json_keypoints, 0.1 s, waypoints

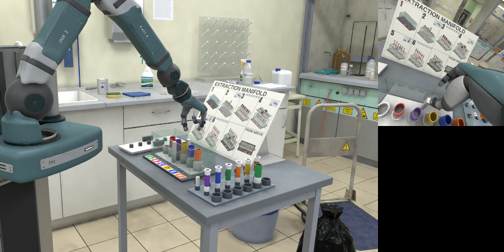R 291 498 141, -18 16 -97, 71 70 -2, 21, tips 15 22 124, 16 72 125, 6 43 74. Base. Camera 827 -632 464, -43 87 -25, 89 45 3
{"arm": {"points": [312.3, 479.2, 257.1, 276.2, 483.8, 140.9, 305.5, 512.5, 140.2], "thumb": [15.2, 21.5, 124.1], "index": [15.6, 72.3, 125.4], "middle": [6.0, 43.0, 73.7]}, "base": [0.0, 0.0, 0.000]}

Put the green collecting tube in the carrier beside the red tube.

{"arm": {"points": [410.5, 457.2, 252.3, 375.9, 465.5, 135.9, 407.9, 491.4, 135.5], "thumb": [15.2, 21.6, 124.2], "index": [15.5, 72.8, 125.4], "middle": [5.8, 43.4, 73.6]}, "base": [-0.1, 0.0, 0.000]}
